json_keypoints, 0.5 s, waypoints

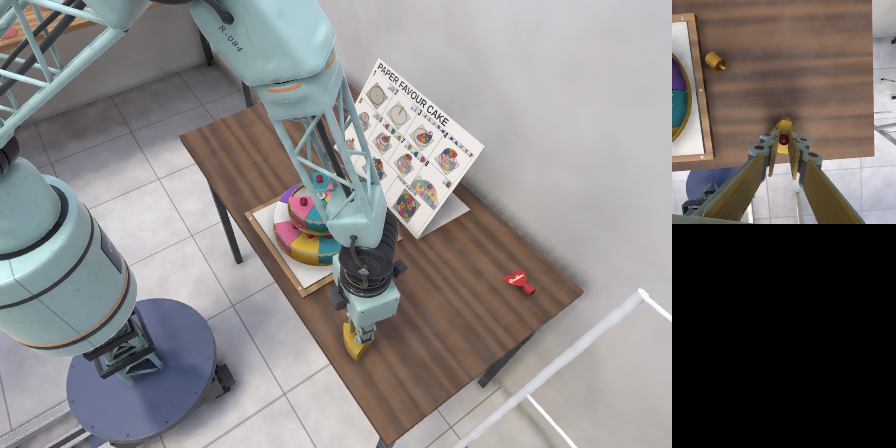R 520 -510 71, 0 0 -100, -21 -98 0, 18. Base. Camera 265 -797 971, 33 49 -80, 83 -56 0
{"arm": {"points": [520.7, -510.1, 190.9, 524.5, -491.4, 70.9, 516.4, -528.4, 70.9]}, "base": [0.0, 0.0, 0.000]}

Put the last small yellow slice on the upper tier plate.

{"arm": {"points": [520.6, -509.9, 199.8, 523.9, -494.2, 79.8, 517.0, -525.5, 79.8]}, "base": [-0.2, 0.0, 0.000]}
